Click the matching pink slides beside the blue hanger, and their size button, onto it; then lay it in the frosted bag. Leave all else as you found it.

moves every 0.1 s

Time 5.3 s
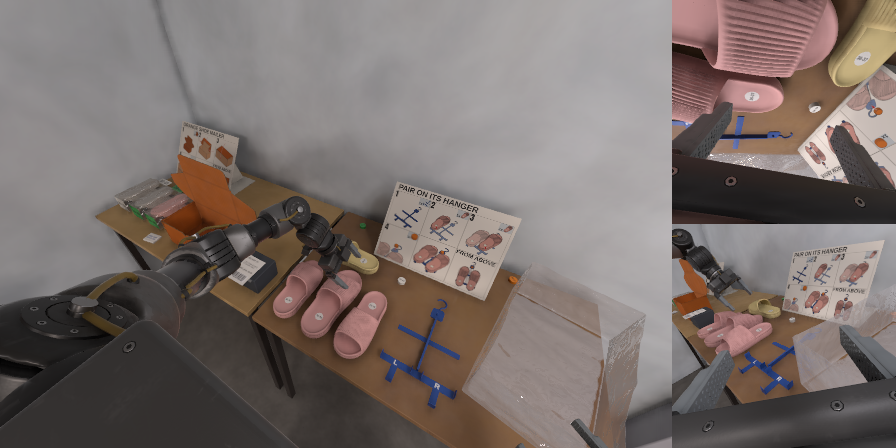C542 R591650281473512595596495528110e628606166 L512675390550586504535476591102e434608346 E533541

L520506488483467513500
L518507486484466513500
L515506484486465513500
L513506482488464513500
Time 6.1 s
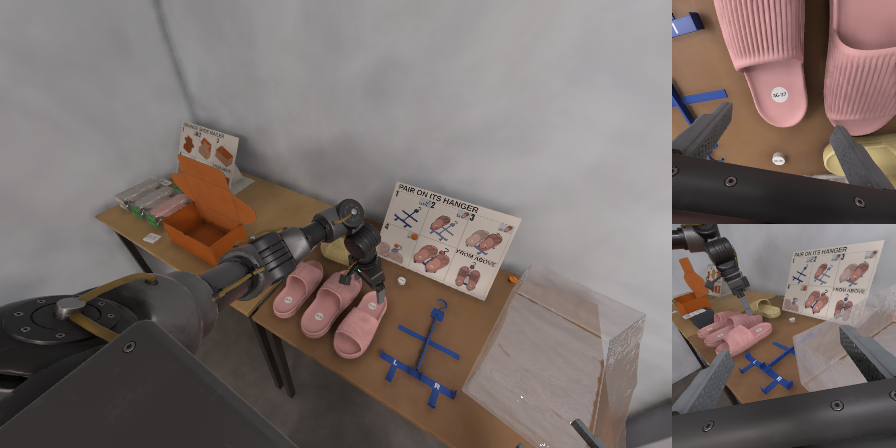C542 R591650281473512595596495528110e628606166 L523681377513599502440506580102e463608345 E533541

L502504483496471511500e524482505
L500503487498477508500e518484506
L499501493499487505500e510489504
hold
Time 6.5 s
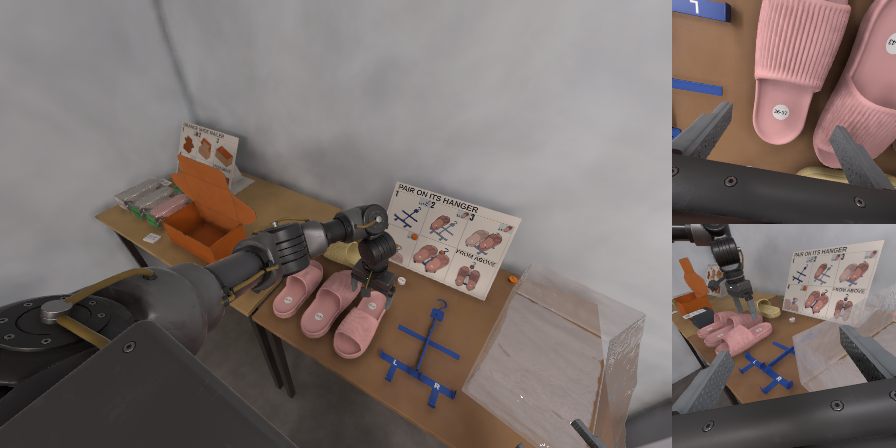C542 R590650281473512595596495528110e628606166 L524682371500600501417500555102e470602347 E533541

hold
hold
hold
L501507500
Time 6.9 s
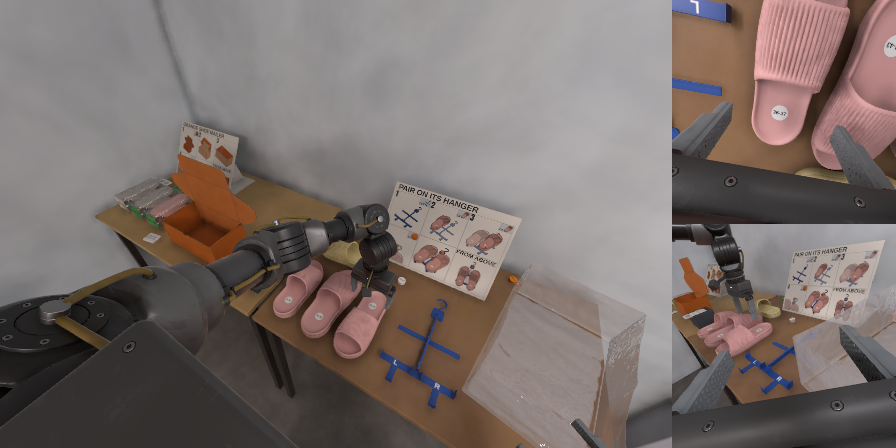C542 R591650281473512595596495528110e628606166 L524682371500600500417500555102e471602347 E533541

L501516499e502501498
L500524499e504502497
L500528500e505506494
L500529500
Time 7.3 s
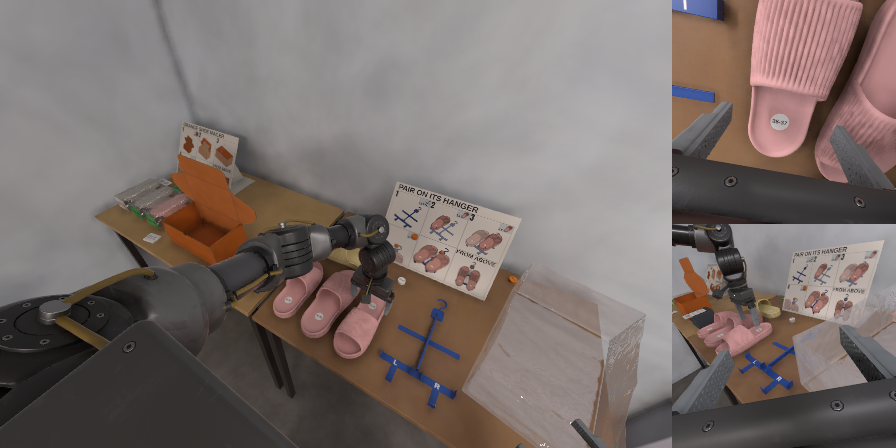C542 R591650281473512595596495528110e628606166 L524691371500600500417500555102e473603345 E533541

L500528499
L500525500
L500522500
L500516500
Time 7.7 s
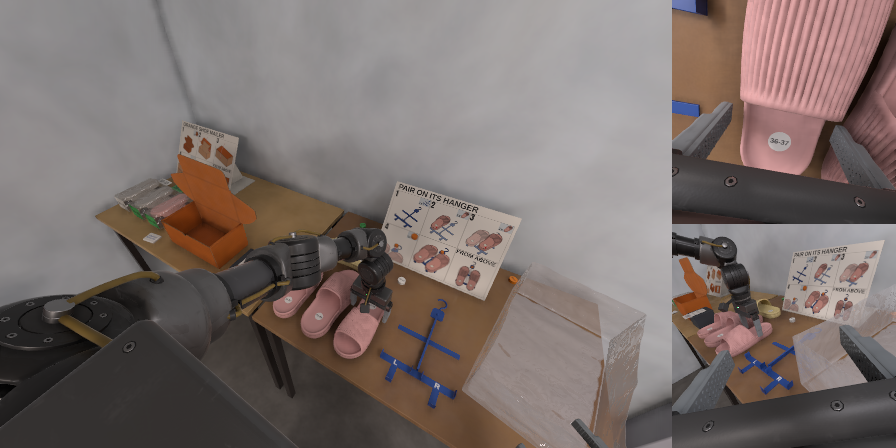C542 R590650281473512595596495528110e628606166 L524701371500600500417500555102e478606342 E533541

L500511500
L500506500
hold
hold
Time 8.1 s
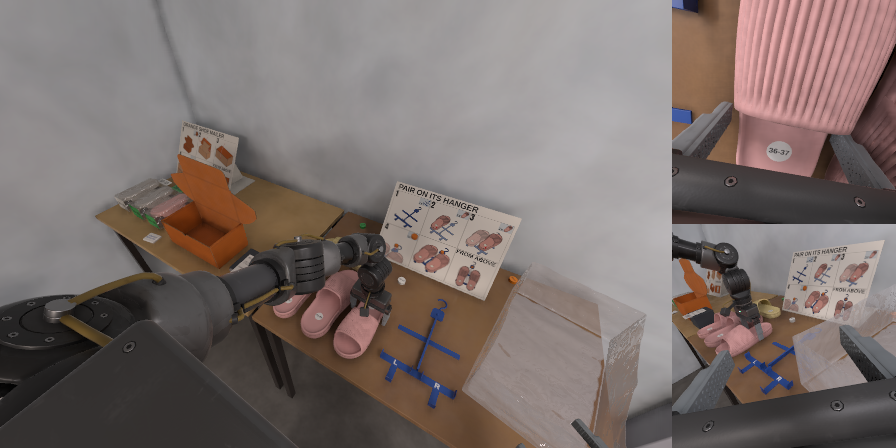C542 R591650281473512595596495528110e628606166 L524705371500600500417500555102e479607340 E533541

L500500500500500499468
hold
L499500500500500500500
hold
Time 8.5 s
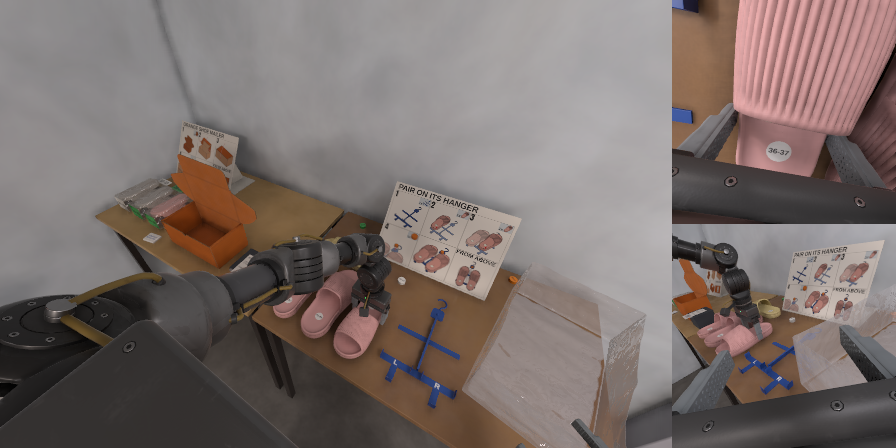C542 R591650281473512595596495528110e628606166 L524705371500600500417500555088e479607340 E533541

hold
hold
hold
hold
L500490500
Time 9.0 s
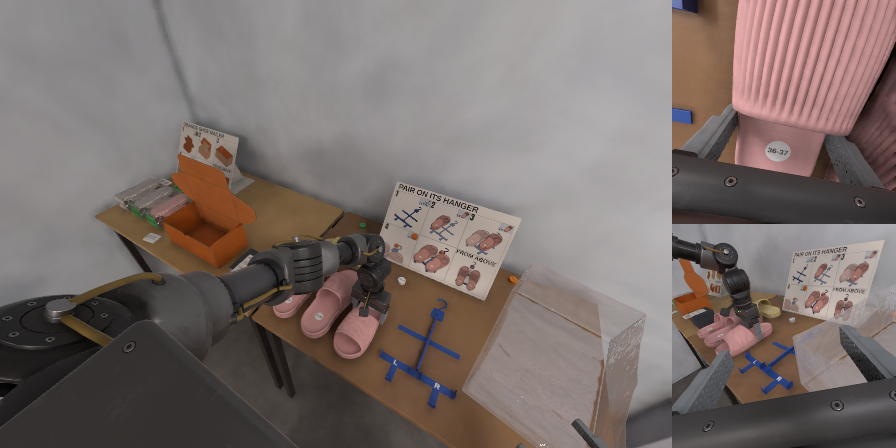C542 R591650281473512595596495528110e628606166 L524704371500600500417500555087e479607340 E533541

L501480500500501500500
L502472498500508500500
L503470494499515500500
L504471492499522500500
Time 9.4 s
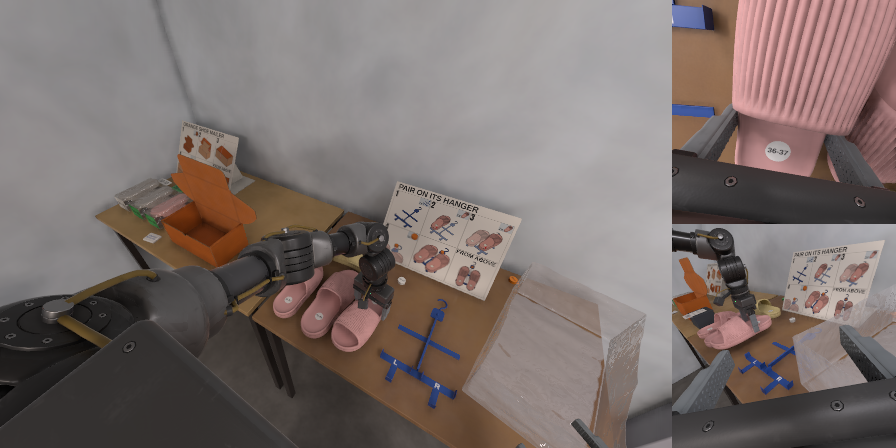C542 R591650281472512595596495528110e629606166 L525693370501600500425500567087e474605344 E533541

L507474491500528500500
L508479489500534501500
L510482487500538501500e505482508
L510484486500540500500e507474512
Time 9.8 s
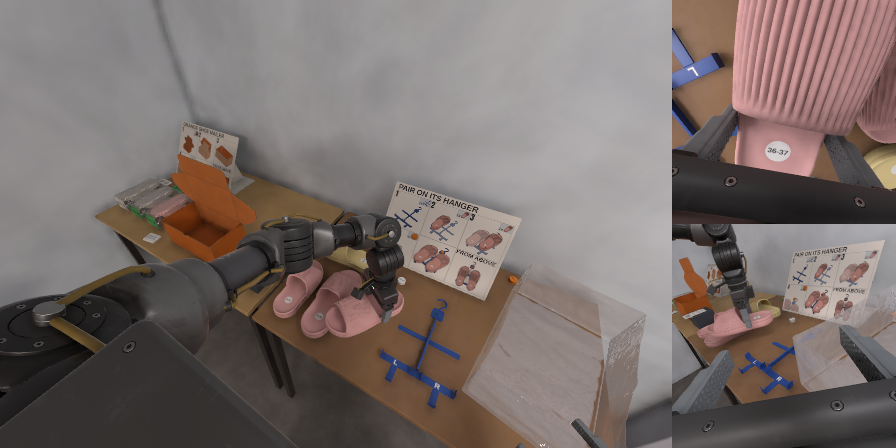C542 R591650281473512595596495528110e628606166 L529685365500600501467499594087e473600347 E533541

L509486487499540500500e508470512
L508488487499539500500e510472510
L508491487500539500500e511477507
L509493487500540500500
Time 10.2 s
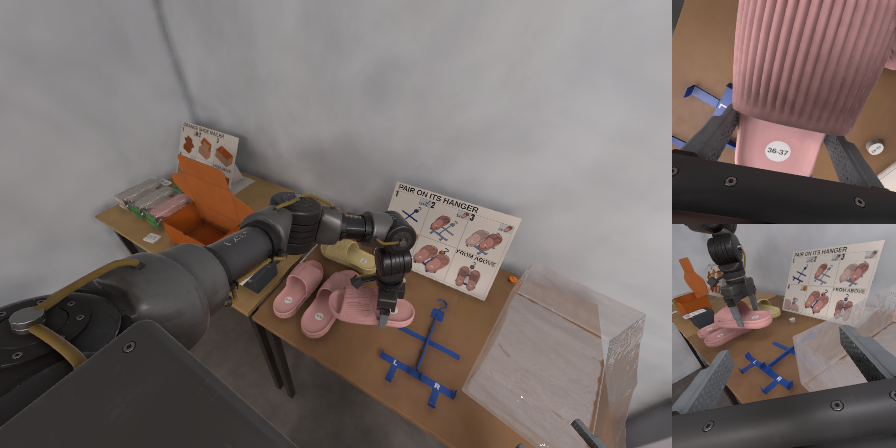C542 R590650281473512595596495528110e628606166 L532681360500600500524500597087e476588351 E533541

L509496486500540500500
L510498486500540500500
L509501487500539501500
L510502487500539500500
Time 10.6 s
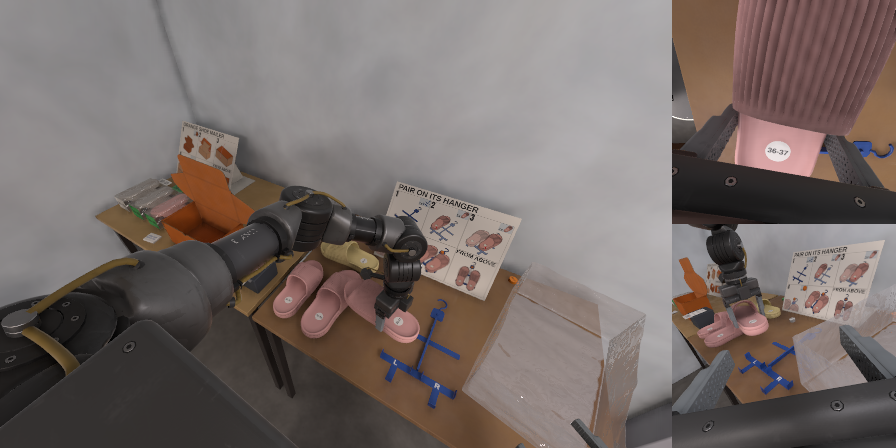C542 R591650281473512595596495528110e628606166 L536680354500600500573500568087e481585351 E533541

L510502487500539500500
L509502487500540500500
L509502487500540500500
L509502487501540500500
